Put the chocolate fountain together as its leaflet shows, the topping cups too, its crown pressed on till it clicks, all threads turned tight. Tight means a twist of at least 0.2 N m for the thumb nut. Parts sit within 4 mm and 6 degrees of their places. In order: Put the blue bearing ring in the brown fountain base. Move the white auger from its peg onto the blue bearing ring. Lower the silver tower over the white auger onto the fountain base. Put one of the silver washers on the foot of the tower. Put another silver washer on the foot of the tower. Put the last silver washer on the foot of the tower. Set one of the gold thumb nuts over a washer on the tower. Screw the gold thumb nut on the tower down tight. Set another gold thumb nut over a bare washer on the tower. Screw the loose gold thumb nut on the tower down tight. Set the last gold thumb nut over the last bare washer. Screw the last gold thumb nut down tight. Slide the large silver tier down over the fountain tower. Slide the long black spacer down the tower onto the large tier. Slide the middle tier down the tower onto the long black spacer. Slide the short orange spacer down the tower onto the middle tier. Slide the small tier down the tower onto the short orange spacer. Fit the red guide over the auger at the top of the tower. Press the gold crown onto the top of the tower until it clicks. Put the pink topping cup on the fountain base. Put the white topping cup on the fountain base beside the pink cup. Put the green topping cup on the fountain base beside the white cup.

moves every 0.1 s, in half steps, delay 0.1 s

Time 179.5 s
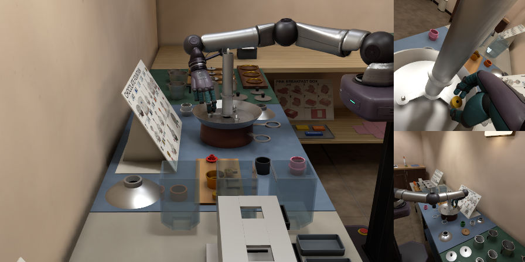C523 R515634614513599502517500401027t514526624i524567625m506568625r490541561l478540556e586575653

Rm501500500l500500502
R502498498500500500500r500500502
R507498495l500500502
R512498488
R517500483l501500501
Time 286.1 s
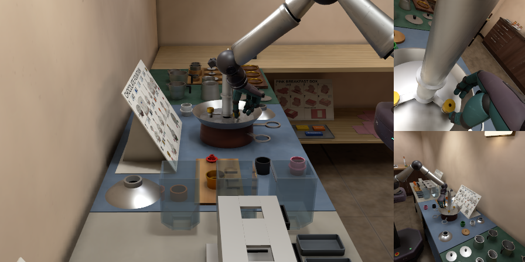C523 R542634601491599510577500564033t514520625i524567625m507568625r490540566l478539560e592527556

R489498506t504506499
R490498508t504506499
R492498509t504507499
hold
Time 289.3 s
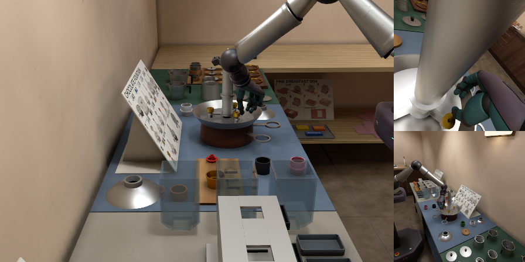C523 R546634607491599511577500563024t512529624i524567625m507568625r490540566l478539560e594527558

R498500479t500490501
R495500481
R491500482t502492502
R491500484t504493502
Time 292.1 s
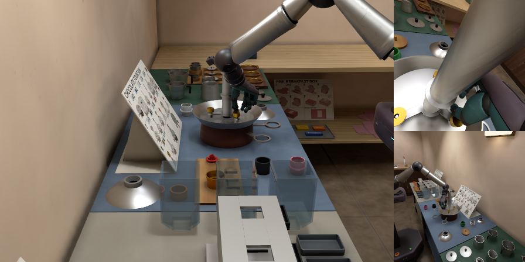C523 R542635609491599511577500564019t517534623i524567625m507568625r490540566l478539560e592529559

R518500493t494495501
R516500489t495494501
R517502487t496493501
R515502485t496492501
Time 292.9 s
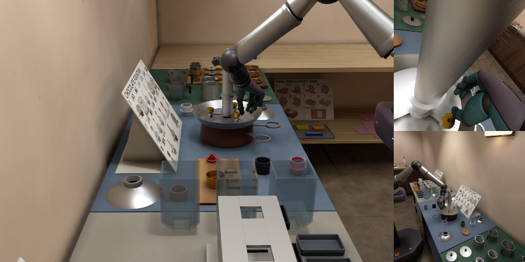C523 R546635606491599511577500564024t512529624i524567625m507568625r490540566l478539560e594526558

R498500479t500491501
R495500481t501491501
R493500482t501491502
R491500484t502492502
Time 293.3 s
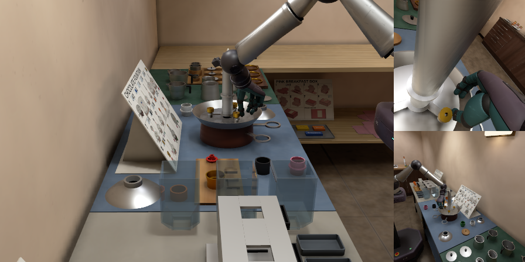C523 R545635603491599510577500564028t511525624i524567625m507568625r490540566l478539560e593526557

R488500488t504493501
R488500490t505497501
R487500492t505500500
R487498495t505502500
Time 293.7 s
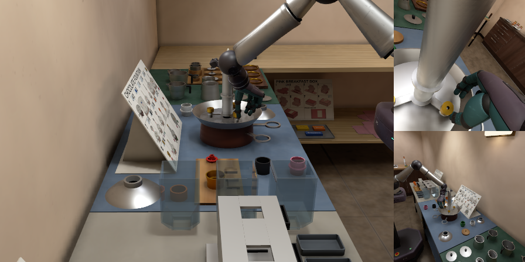C523 R543635601491599510577500564034t513519625i524567625m507568625r490540566l478539560e592527556

R488500498t504504500
R487498502t503504499
R487498504t504505499
R488498508t504505499
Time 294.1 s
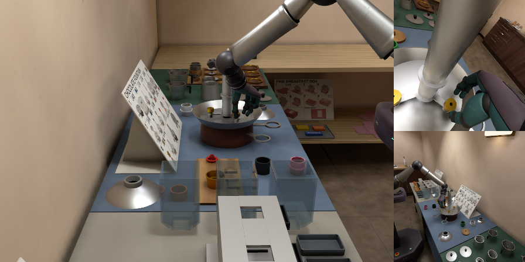C523 R541635601491599510577500564031t514522625i524567625m507568625r490540566l478539560e591528556

R490498510t504505500
R494498509t504506500
R499498508
Rt505507499
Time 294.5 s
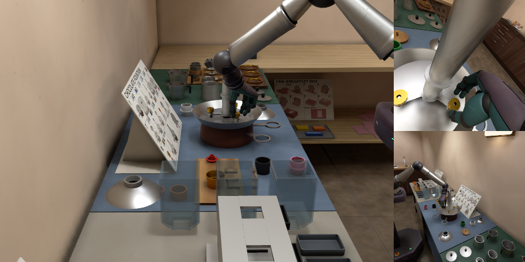C523 R539635602491599510577500564031t514522625i524567625m507568625r490540566l478539560e590529556

Rt505508499
hold
Rt504509498
hold
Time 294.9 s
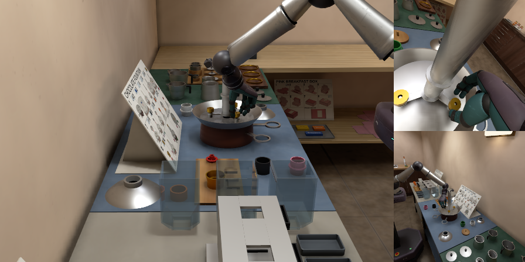C523 R539635602491599510577501564030t515523625i524567625m507568625r490540566l478539560e590529556

Rt504510498
R503498507
R500498508t503510498
R500498512t503511498
R501498514
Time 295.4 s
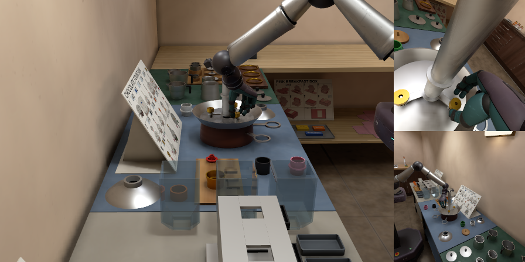C523 R538635602491599510577501564030t516523625i524567625m507568625r490540566l478539560e590529556

R505498515t503511498e502506511
R507498516e502506513
R507498516t502512497
R509498518t500512497
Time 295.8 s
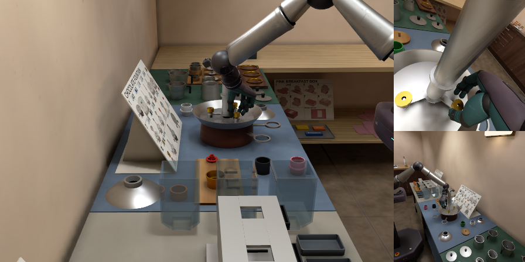C523 R538635603491599510577501564029t517524625i524567625m507568625r490540566l478539560e590530557

R509498516t499513497
R512498514
R514498513t497511498
R514498511t495509498
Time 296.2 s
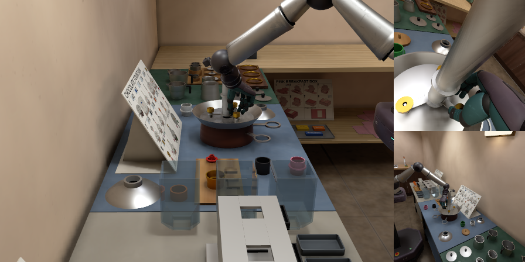C523 R538635606491599510577501564024t520529624i524567625m507568625r490540566l478539560e590530558

R515498509t494505499
R513500505t494501500
R513500505t494498500
R514500503t494496500
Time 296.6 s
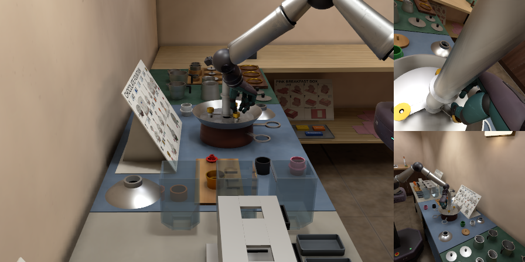C523 R540635608491599511577500564018t518535623i524567625m507568625r490540566l478539560e591530559

R514500503t493494501
R514500501t493493501
R514500499t493493501
R515502495t493493501
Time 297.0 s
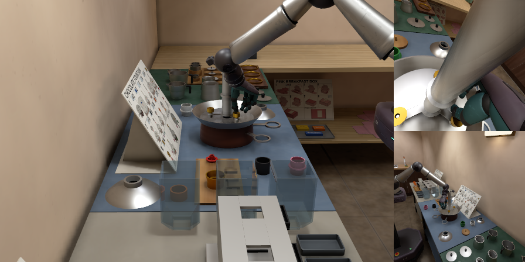C523 R541635609491599511577500564021t516531623i524567625m507568625r490540566l478539560e591530559

R516502493t493493501
R514502490t494493501
R512502490t493493500
R512502488t493492500
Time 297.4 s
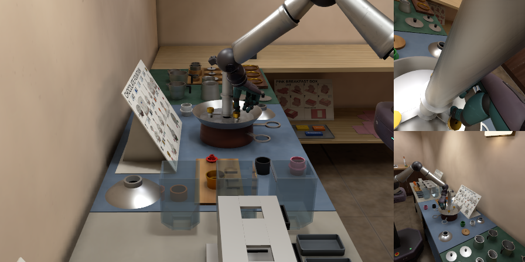C523 R543635609491599511577500563024t516529624i524567625m507568625r490540566l478539560e592528559

R511502486
R511502486t494491501
R507502483
R505502483t496490501
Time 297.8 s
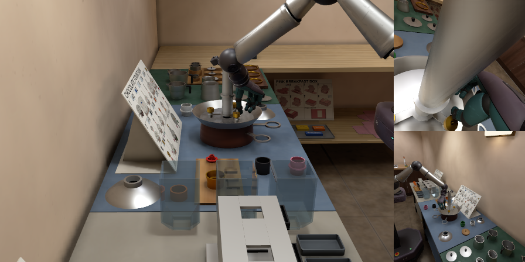C523 R545635608491599511577500563024t513529624i524567625m507568625r490540566l478539560e593527558

R503502482t498490501
R503502484t499489501
R501500484t501489501
R499500484t502490502
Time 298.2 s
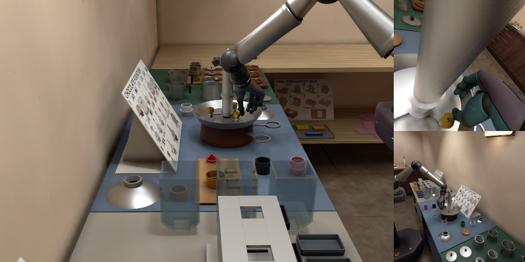C523 R546635606491599511577500564026t511527624i524567625m507568625r490540566l478539560e593526558

R497500483t503490502
R497500485t504491502
R494500487t505493501
R494500489t506496500
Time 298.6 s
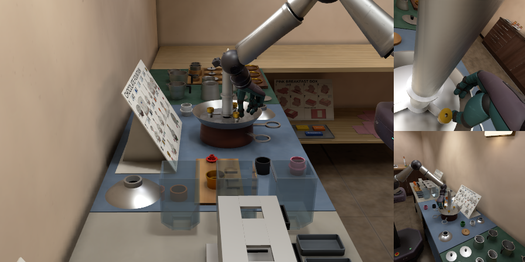C523 R546635604491599510577500564031t511522625i524567625m507568625r490540566l478539560e593526557

R494500489
R494498491t505500500
R493498493t505501500
R491498494t506501500
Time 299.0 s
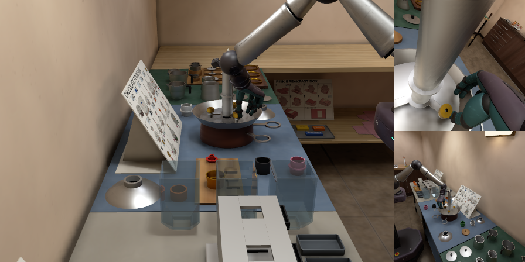C523 R545635602491599510577500564032t513521625i524567625m507568625r490540566l478539560e592526556

R491498494t506501500
R489498496t506501501
R488498498e495510505
R488498500t506501501
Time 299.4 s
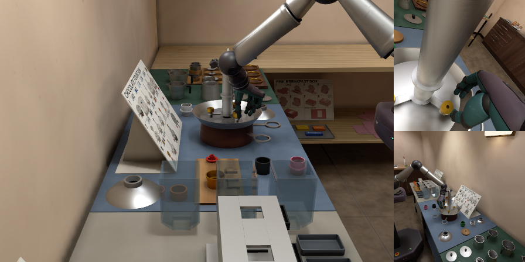C523 R543635601491599510577500564029t513524625i524567625m507568625r490540566l478539560e592527556

R489498502t507500500
R489498504t507501500
R491498506
R491498506t507503500
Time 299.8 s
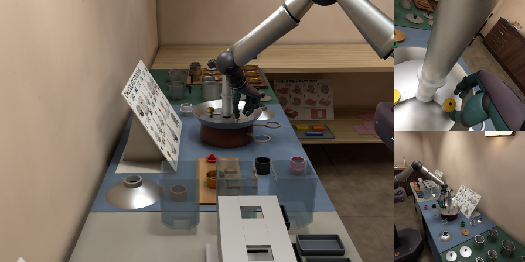C523 R542635601491599510577500564030t514523625i524567625m507568625r490540566l478539560e591528556

R492498509t506504499
R494498511t506505499
R496498511t505506499
hold
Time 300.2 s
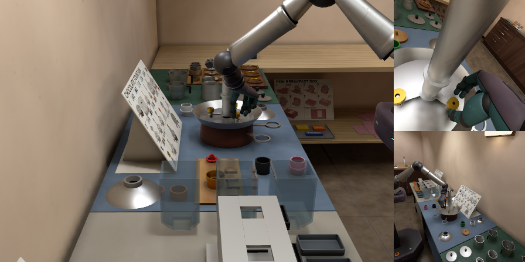C523 R539635602491599510577500564031t517522625i524567625m507568625r490540566l478539560e590529556

Rt503507499
Rt502508498
Rt501509498
Rt501509498
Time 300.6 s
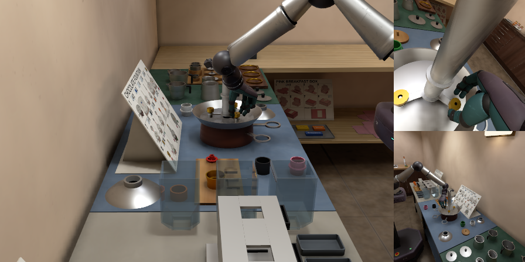C523 R539635602491599510577501564030t517523625i524567625m507568625r490540566l478539560e590529556

R504498503t499506499m500499500
R498498498498492498500t499508499i500498500m500497499r500500499l500500499
R491498492495482493500t499513497i499495499m500494498r500500497l501500497
R491496492488454486500t500517496i499493498m499493497
R494496497484432479500t498501500i500502500m500502501r500500502l500500501e516488511
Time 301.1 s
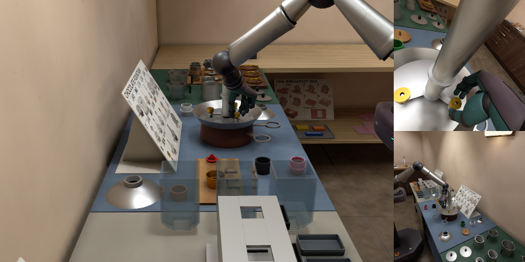C523 R538635601492599508573500568022t516528624i523564625m506564624r490540564l479539558e590529556

R500496502487438481500t498497501m500505502r500500502l500500502
R500496500492460488500t498496501i501503501m500505502
R500498500m500502500r500500501
hold
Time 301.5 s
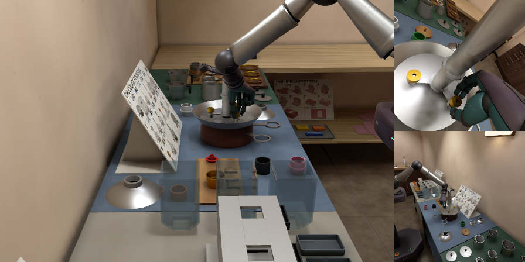C523 R537635601500600501551499586026t515527624i524567625m506567626r491540565l479539559e592528558

Ri500499500
hold
Rt500506500i500494500m500495500
R502500500500502502500
Rt500506500i500494500m500495500
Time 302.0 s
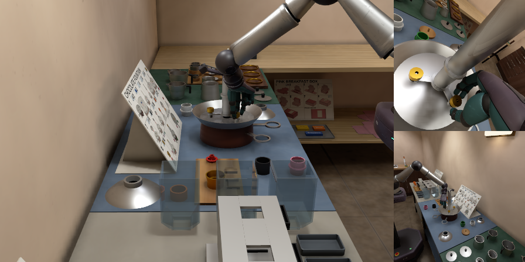C523 R537635601500600500549499587025t515527625i524566626m506567625r491540566l479539559e592527558

Rt500500499i499499499m500495500
Rt502512496i498493498m500496498r499500499l500500499
R500500498500502500500t503524492i498487496m500491496r500500497l500500498
Rt504529489i498485495m499490494l501500497
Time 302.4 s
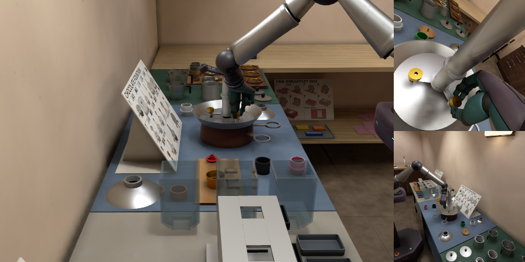C523 R537635601500600500550500587018t514530624i524564626m506562625r490540565l479539558e592527558

Rt503523492i498487496m499492496r500500497
R500498500500514500500t504523492m499491496r500500497l501501497
R500498500500534500500i497486495m500492497
R500498500500556500500r500500497l500500498
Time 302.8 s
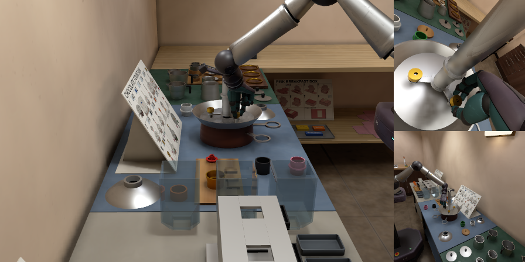C523 R537635601500600500555500583017t513531624i524564626m505562624r490540561l479540555e591529558

R500498500500568500500t505524491i497485495m500491496r500500497l500500498
R502498500500576500500t506527489i498484494m500489495l500500498e472554517
R502498500500578500500t507530488i497483494m500488495r500501498l500501498
R502498500500580502500
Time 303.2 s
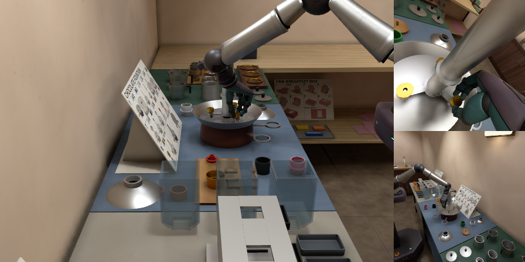C523 R537635601500600500583500556016t513532624i525563626m506562624r491540558l479540553e587536560

R502498500498580500500r499501498l500501499
R502498500498580500500l500501499
R502498500498580500500
R502498500500580500500r500502499
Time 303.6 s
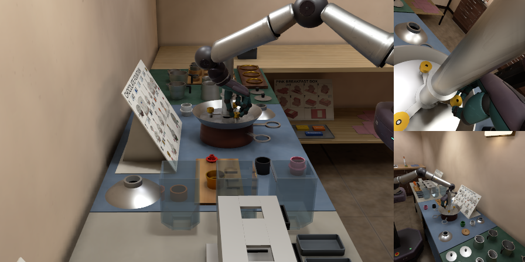C523 R537635601500600500599500516016t513532624i524563626m506561625r490541557l478541551e583546563

R502498500500580500500
R504498501500568500500e500552531
R504498501500544500500
hold
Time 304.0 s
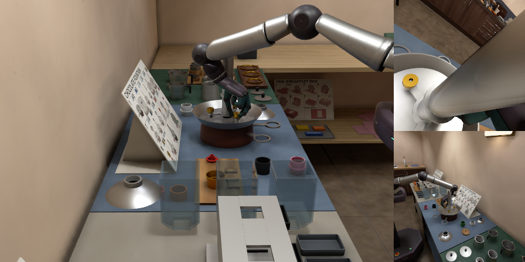C523 R537635601500600500598500478016t511532624i524563626m506562625r490543556l478542551e583554567

Rt510530487m500488494
hold
hold
R502498498500494500500t509523492i498487496m499491496
R502498498500480500500t503508498i499496499m500497499
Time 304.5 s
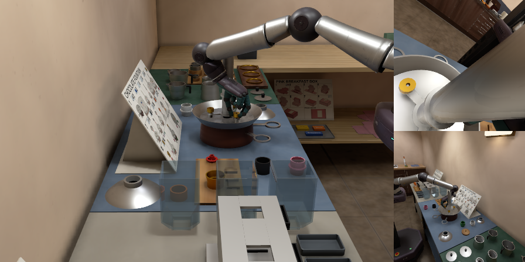C523 R537635601500600500597500476016t511532624i524563626m506562625r490543556l478542551e583554567

R502498498500440502500t500499500i500501500m500501500
R502498498500400502500t499497500i500503500m500503500
R502498498500370500500t500496500i500505500m500505500e521402455
R502498498502356500500
